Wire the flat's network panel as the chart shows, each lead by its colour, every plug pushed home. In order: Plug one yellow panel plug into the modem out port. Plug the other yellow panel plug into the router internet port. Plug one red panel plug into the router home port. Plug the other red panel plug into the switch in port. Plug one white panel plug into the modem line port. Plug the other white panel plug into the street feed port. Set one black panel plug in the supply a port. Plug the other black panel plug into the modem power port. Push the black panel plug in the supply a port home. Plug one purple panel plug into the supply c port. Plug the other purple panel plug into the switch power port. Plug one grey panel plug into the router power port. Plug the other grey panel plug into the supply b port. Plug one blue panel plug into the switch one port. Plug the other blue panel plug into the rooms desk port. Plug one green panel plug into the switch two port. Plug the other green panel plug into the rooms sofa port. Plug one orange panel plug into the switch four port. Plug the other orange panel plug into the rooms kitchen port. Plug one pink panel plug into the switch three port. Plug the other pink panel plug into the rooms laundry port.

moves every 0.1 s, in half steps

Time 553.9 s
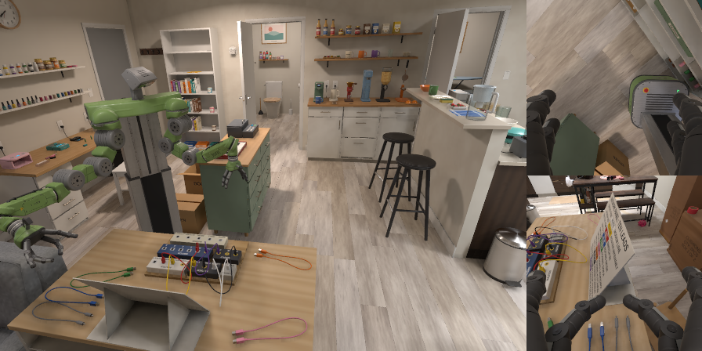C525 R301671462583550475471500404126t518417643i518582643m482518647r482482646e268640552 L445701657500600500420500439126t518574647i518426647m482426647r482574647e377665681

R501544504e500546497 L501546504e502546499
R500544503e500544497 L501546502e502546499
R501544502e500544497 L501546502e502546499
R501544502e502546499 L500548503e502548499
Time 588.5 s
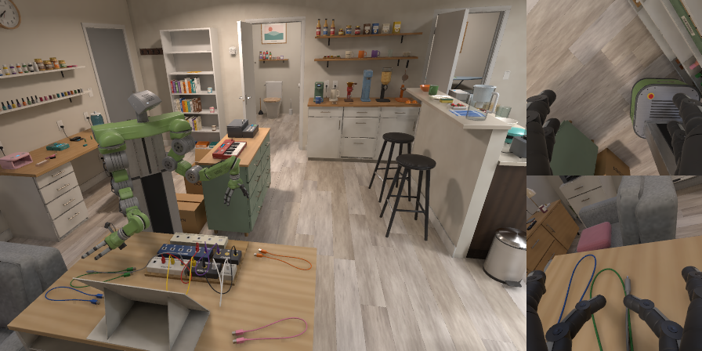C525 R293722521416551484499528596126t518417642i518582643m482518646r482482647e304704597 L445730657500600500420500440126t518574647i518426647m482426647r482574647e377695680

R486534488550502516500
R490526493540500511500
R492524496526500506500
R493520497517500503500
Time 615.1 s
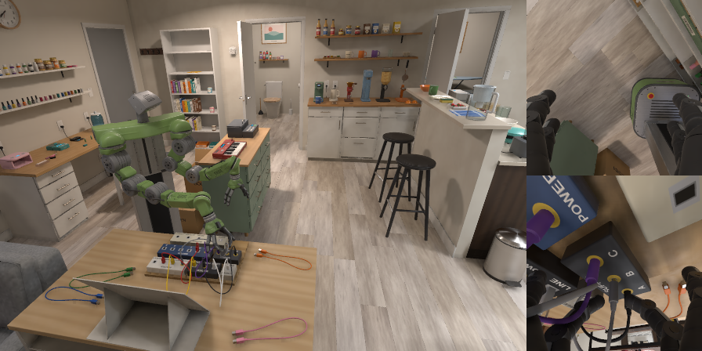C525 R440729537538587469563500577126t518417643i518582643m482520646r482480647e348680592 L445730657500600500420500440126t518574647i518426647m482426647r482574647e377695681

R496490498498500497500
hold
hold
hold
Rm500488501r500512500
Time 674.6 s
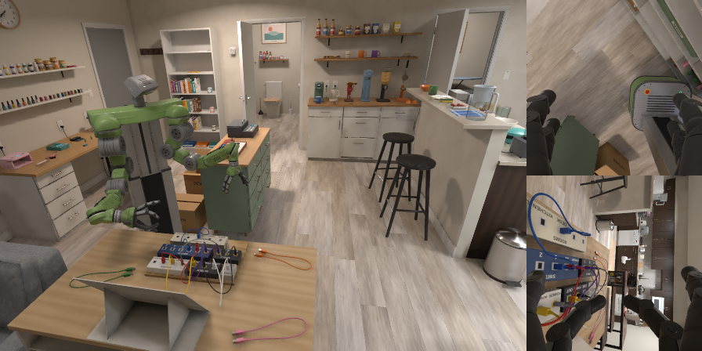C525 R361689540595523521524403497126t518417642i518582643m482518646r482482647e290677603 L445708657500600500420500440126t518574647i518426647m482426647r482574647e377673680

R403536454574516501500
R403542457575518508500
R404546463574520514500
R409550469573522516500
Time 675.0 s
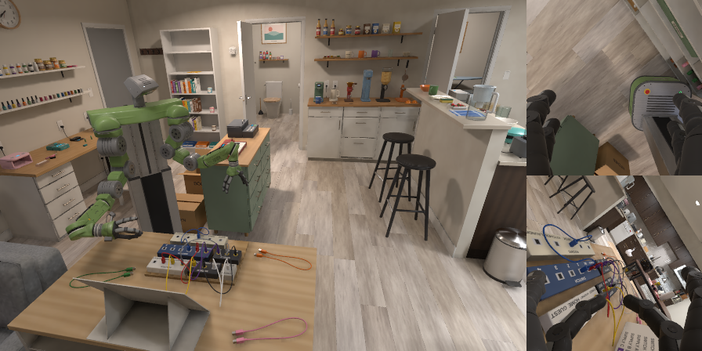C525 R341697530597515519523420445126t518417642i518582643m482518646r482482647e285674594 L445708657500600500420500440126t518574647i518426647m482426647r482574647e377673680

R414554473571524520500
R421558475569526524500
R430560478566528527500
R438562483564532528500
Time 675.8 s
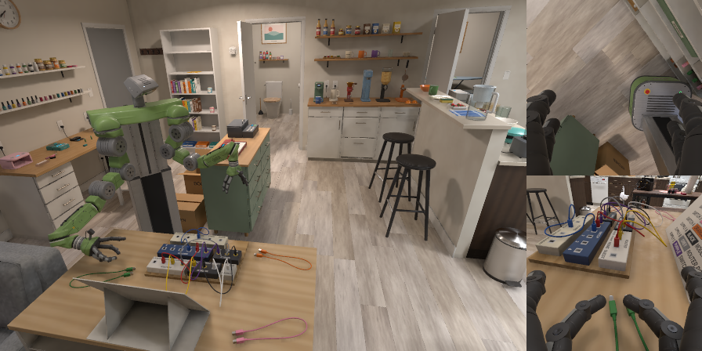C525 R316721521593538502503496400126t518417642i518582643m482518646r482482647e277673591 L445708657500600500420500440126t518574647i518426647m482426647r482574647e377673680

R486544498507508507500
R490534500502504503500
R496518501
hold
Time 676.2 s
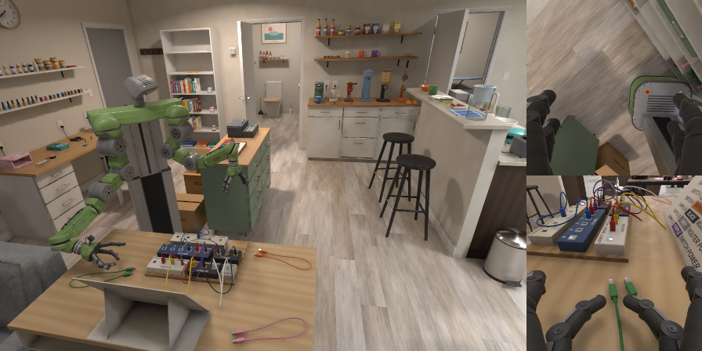C525 R314728520592540500500500400126t518417642i518582643m482518646r482482647e276675590 L445708657500600500420500440126t518574647i518426647m482426647r482574647e377673680

hold
hold
hold
R511508502
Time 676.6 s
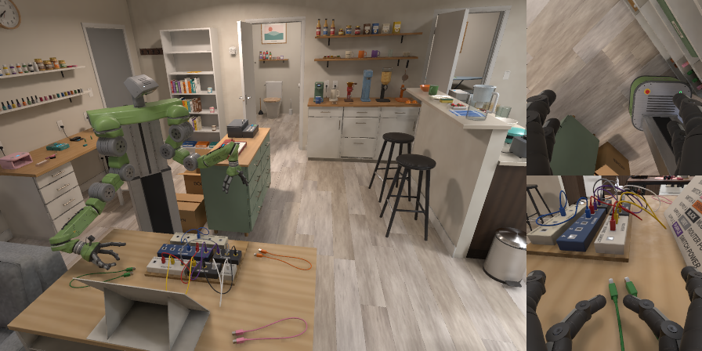C525 R314728520591540500500500400126t518417642i518582643m482518646r482482647e276675590 L445708657500600500420500440126t518574647i518426647m482426647r482574647e377673680

R523520501500498500500
R536532502
R540540501500498500500
R530542501
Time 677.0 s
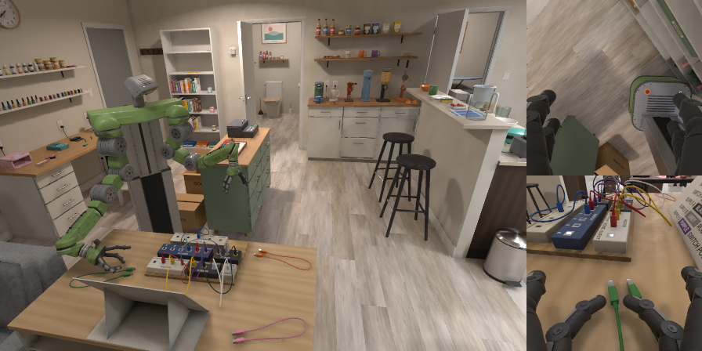C525 R320735520592540501501500400126t518417642i518582643m482518646r482482647e278678589 L445708657500600500420500440126t518574647i518426647m482426647r482574647e377673680

R513538501
R501530502
R498522501
R498510501
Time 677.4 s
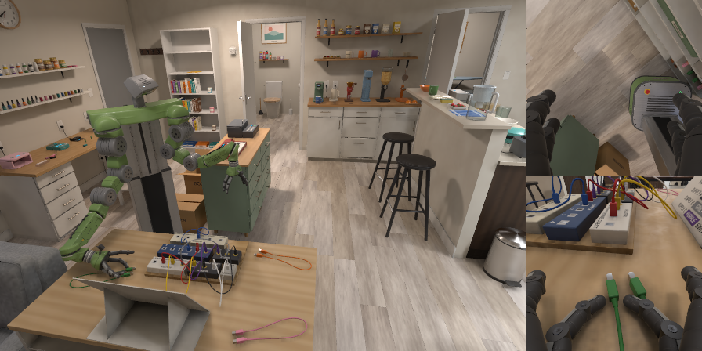C525 R322741520592540501501500400126t518417642i518582643m482518646r482482647e278681587 L445708657500600500420500440126t518574647i518426647m482426647r482574647e377673680

hold
hold
Rm500486498r500505500
Rr500519496
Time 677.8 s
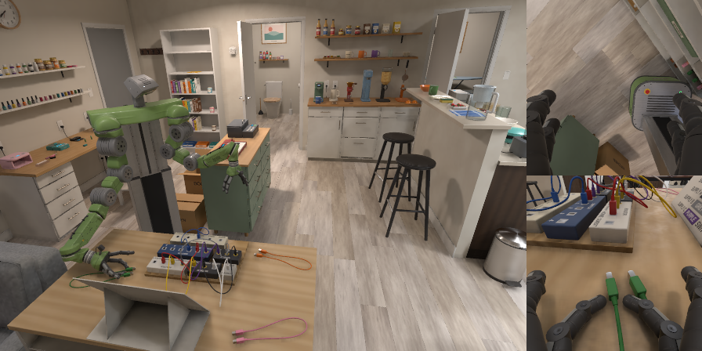C525 R322742520592540501501500400126t518417642i518582643m482515646r482483647e278681587 L445708657500600500420500440126t518574647i518426647m482426647r482574647e377673680

hold
Rm500494499
Rm500490497
Rm500485494
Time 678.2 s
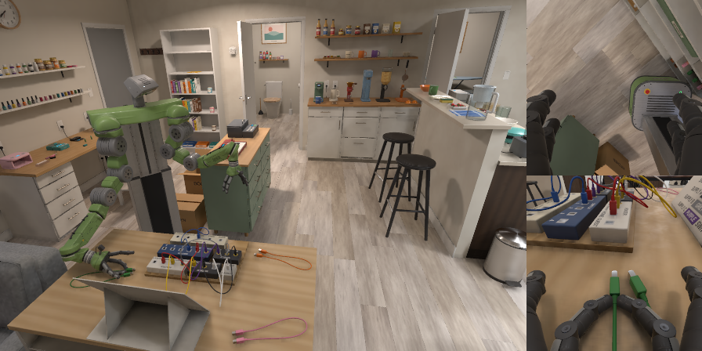C525 R322742520591540501501500400126t518416642i518582643m482510646r482491647e278681587 L445708657500600500420500440126t518574647i518426647m482426647r482574647e377673680

Rm500481491
Rm500478488
Rm500475486
Rm500475485
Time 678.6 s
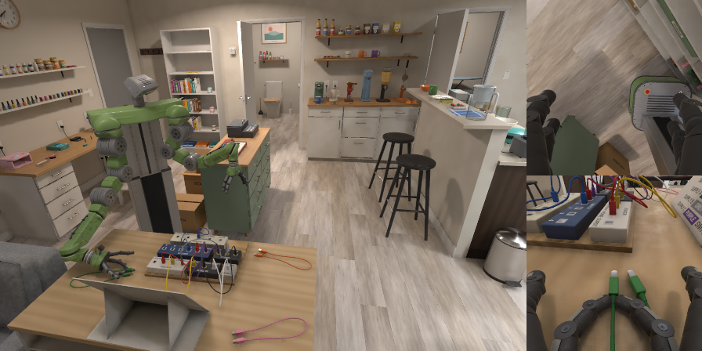C525 R322742520591540501501500400126t518416642i518582643m482507646r482489647e278681587 L445708657500600500420500440126t518574647i518426647m482426647r482574647e377673680

hold
hold
hold
Rm500490492r500516491
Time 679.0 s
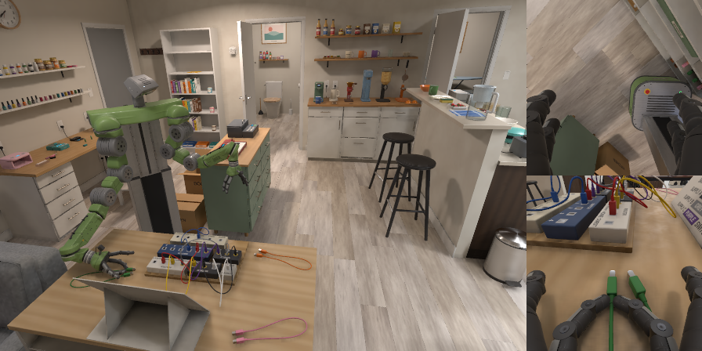C525 R322742520591540501501500400126t518416642i518582643m482505645r482488648e278681587 L445708657500600500420500440126t518574647i518426647m482426647r482574647e377673680

Rm500490492r500517491
hold
Rr500515493
Rm500488492r500514493
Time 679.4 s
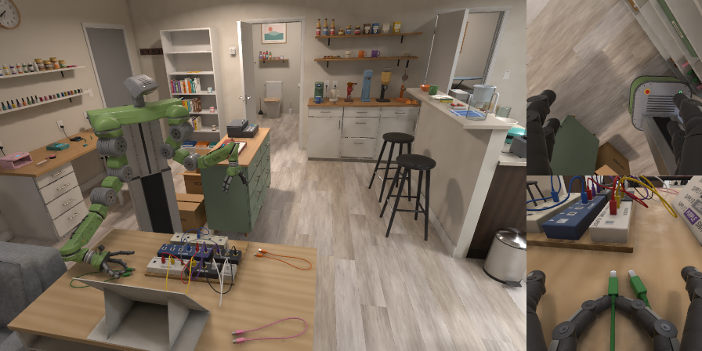C525 R322742520591540501501500400126t518416642i518582643m482508644r482489646e278681587 L445708657500600500420500440126t518574647i518426647m482426647r482574647e377673680

hold
hold
hold
hold
R498474501
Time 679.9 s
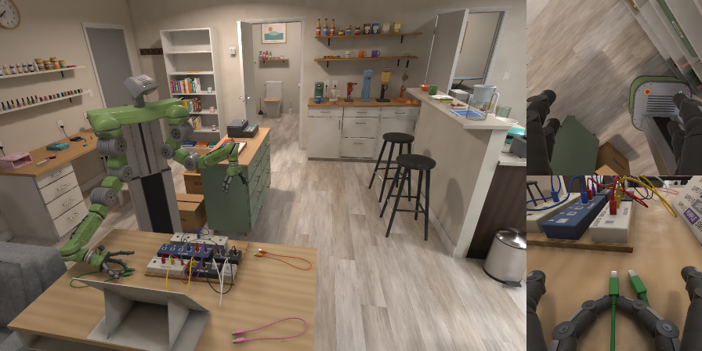C525 R322742520591540501501500400126t518416642i518582643m482508643r482490645e278681587 L445708657500600500420500440126t518574647i518426647m482426647r482574647e377673680

R497448500
R493418497502510506500e509480540
R489400495505518514500
R485388493504524517500
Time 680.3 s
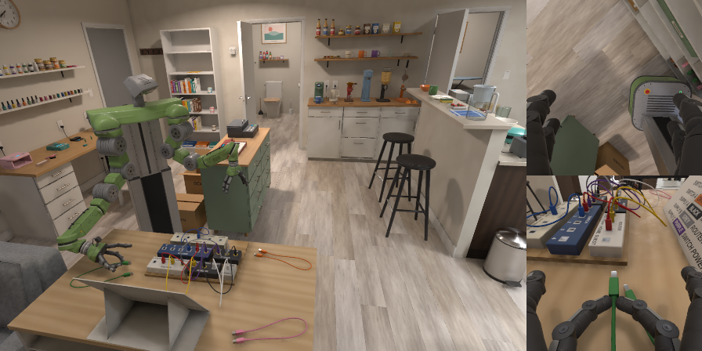C525 R320727519589545496494501400126t518416642i518582643m482508643r482490645e280676594 L445708657500600500420500440126t518574647i518426647m482426647r482574647e377673680

R483388493504526517500e512470551
R479390488504526517500e510482542
R477392485504524517500e506496525 Le500498500
R473394483503524515500
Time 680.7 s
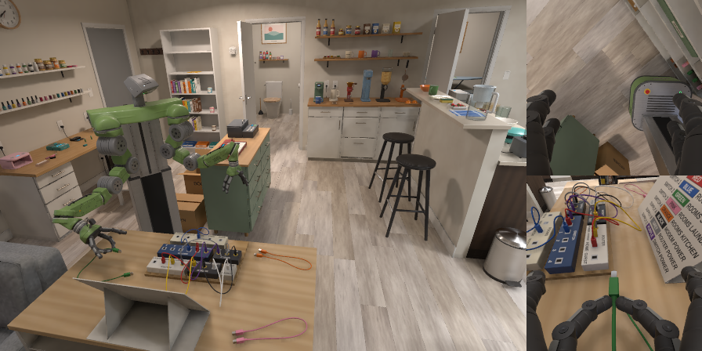C525 R316705516581556481476502403126t518416642i518582643m482508643r482490645e282672603 L445708657500600500420500440126t518574647i518426647m482426647r482574647e377673680

R473394483502522513500
R470394482501522512500
R469396481500522510500
R466396477499520508500
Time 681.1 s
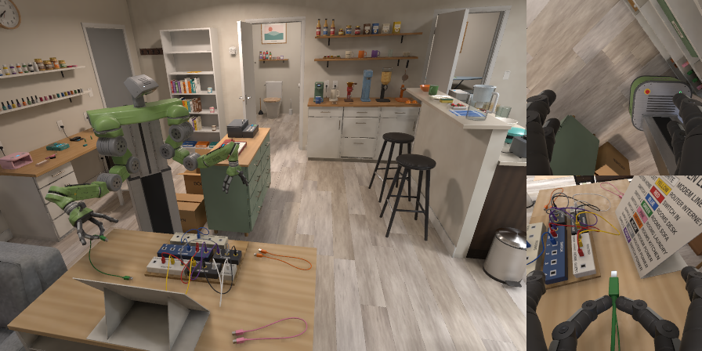C525 R310684512571563469460500408126t518416642i518582643m482508643r482490645e281668603 L445708657500600500420500440126t518574647i518426647m482426647r482574647e377673680

R465398476499518508500
R464400474497518507500
R464400474496518505500
R463400472496516501500
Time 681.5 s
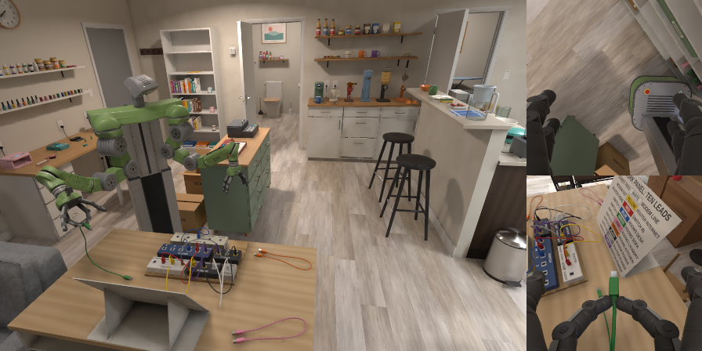C525 R303664506563566459448497414126t518416642i518582643m482508643r482490645e279662595 L445708657500600500420500440126t518574647i518426647m482426647r482574647e377673680

R462400471493516497500
R461404469491514494500
R462404471487512489500
R465408471487510485500
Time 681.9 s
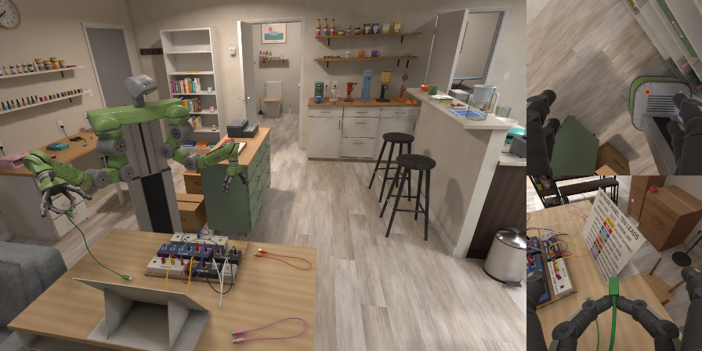C525 R295644499561561450440494420126t518416642i518582643m482508643r482490645e274654587 L445708657500600500420500440126t518574647i518426647m482426647r482574647e377673680

R469414473487510482500
R474420477488508479500
R477426482488506479500
R485432489489504481500
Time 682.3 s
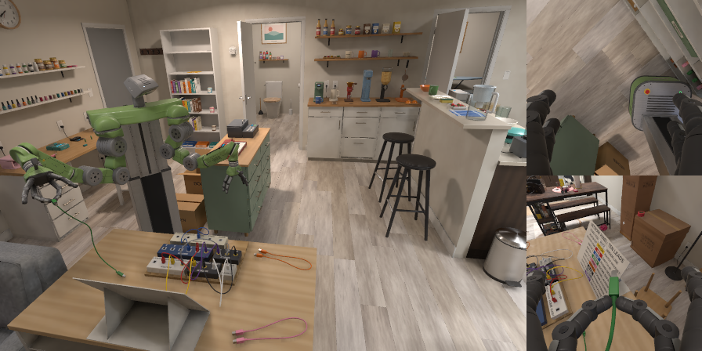C525 R289627493566548442436497424126t518416642i518582643m482508643r482490645e269648583 L445708657500600500420500440126t518574647i518426647m482426647r482574647e377673680

R488436494492502481500
R492444496494502485500
R494450499495502489500
R498458501
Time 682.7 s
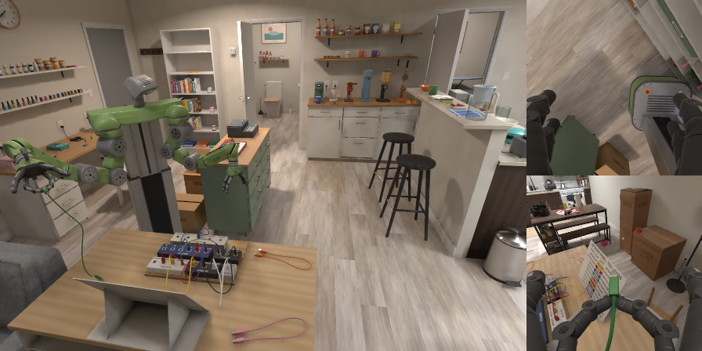C525 R288615491570538439434500425126t518416642i518582643m482508643r482490645e267643581 L445708657500600500420500440126t518574647i518426647m482426647r482574647e377673680

R500466503
R500472503
R500480503
R500488503
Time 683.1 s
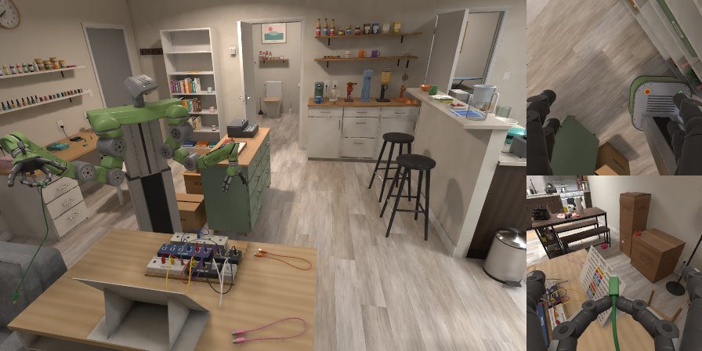C525 R287609491570537439434500425126t518416642i518582643m482508643r482490645e266640579 L445708657500600500420500440126t518574647i518426647m482426647r482574647e377673680

hold
hold
hold
hold
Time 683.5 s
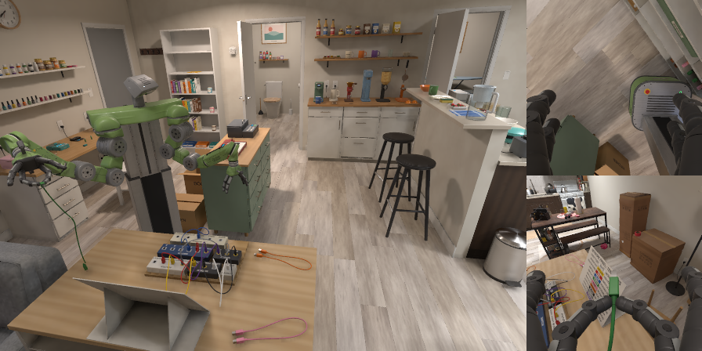C525 R287609491570537439434500425126t518416642i518582643m482508643r482490645e266640579 L445708657500600500420500440126t518574647i518426647m482426647r482574647e377673680

hold
R502498506
hold
hold
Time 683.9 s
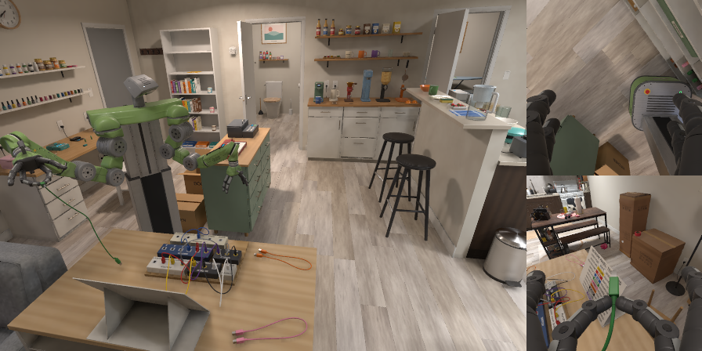C525 R288609491570537439434500425126t518416642i518582643m482508643r482490645e266640580 L445708657500600500420500440126t518574647i518426647m482426647r482574647e377673680

hold
hold
hold
hold
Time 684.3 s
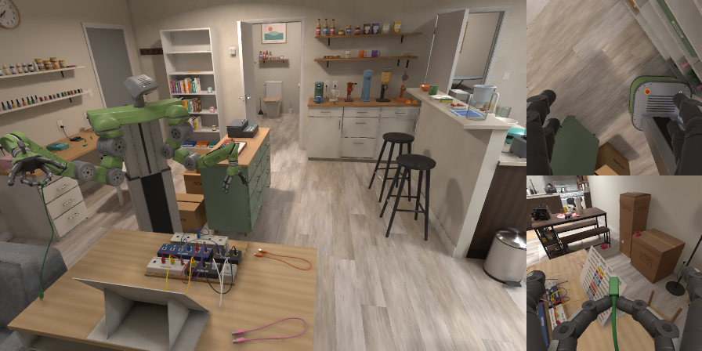C525 R288609491570537439434500425126t518416642i518582643m482508643r482490645e266640580 L445708657500600500420500440126t518574647i518426647m482426647r482574647e377673680

hold
hold
R501514504498496501500e499514498
R503534505495490503500e498530497 Le500498500
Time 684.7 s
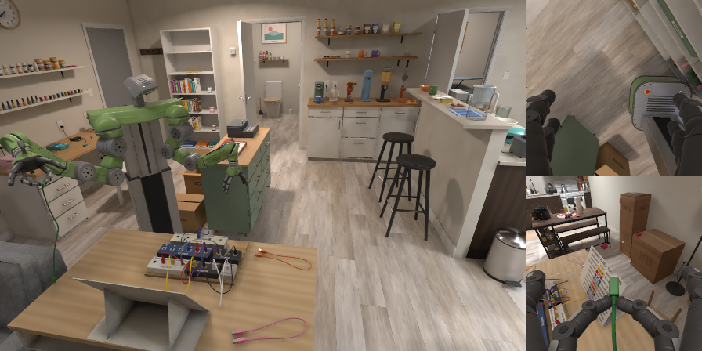C525 R288610492570537440435500424126t518416642i518582643m482508643r482490645e266641580 L445708657500600500420500440126t518574647i518426647m482426647r482574647e377673680

R509554509490478507500e499536498
R518566514484466512500e501532502
R534580523476456517500
R550586533469450522500
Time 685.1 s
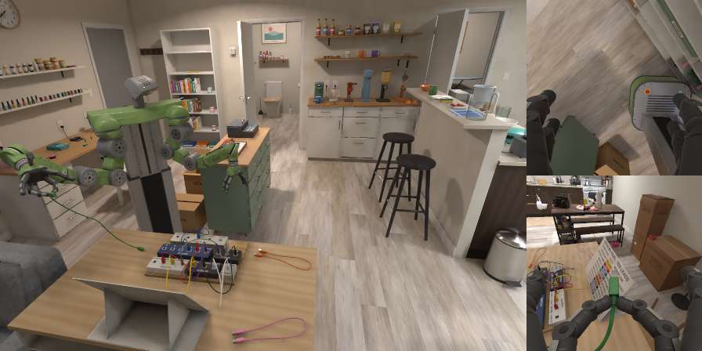C525 R292623494579537451453486413126t518416642i518582643m482508643r482490645e266648580 L445708657500600500420500439126t518574647i518426647m482426647r482574647e377672680

R567586543467448526500
R579580552465452527500
R587574556464456528500
R592570560465462530500
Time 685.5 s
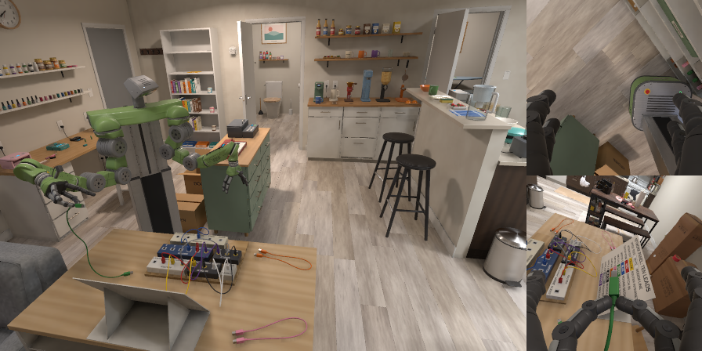C525 R307641504585543469488458410126t518416642i518582643m482508643r482490645e273658584 L445708657500600500420500440126t518574647i518426647m482426647r482574647e377672680

R595566560466466532500
R596564559467470533500
R598564558470472537500
R598564558471476538500
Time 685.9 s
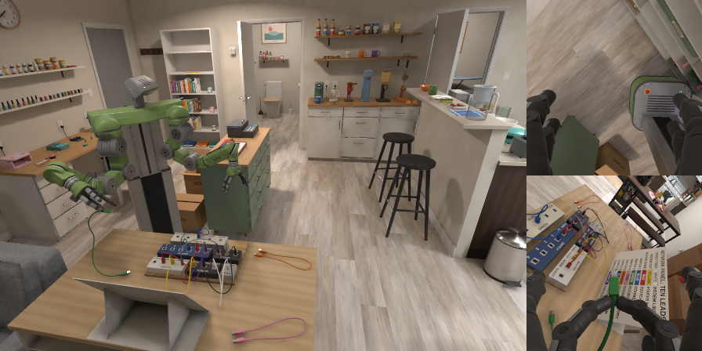C525 R327655516579556475519439423126t518416642i518582643m482508643r482490645e283668592 L445708657500600500420500440126t518574647i518426647m482426647r482574647e377672680

R598562558472478540500e548544532 Le500498500
R597562556473478541500
R598564555474480543500
R598566555474482546500
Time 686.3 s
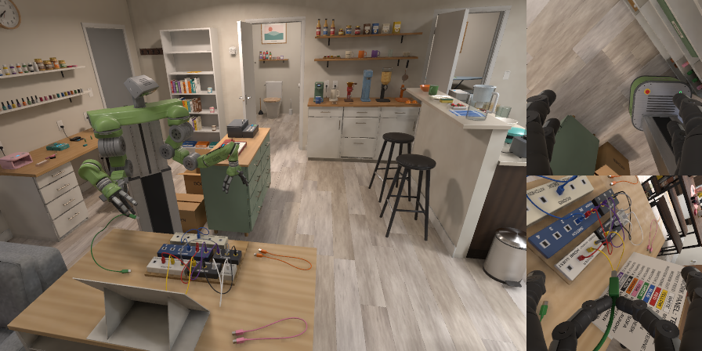C525 R347669527564572473548435441126t518416642i518582643m482508643r482490645e293676599 L445708657500600500420500440126t518574647i518426647m482426647r482574647e377672680

R596566555474482550500
R594570553477482553500
R592572550479482557500
R588574548479482560500
